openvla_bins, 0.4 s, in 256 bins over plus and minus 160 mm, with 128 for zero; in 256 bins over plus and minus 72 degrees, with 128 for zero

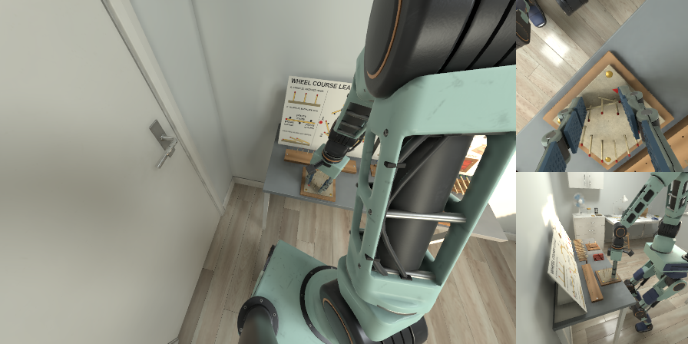R 229 47 682, 1 54 84, -73 -57 38, 46. Camera 649, 0 -54 -84

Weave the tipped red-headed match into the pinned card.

128 131 133 128 128 128 76
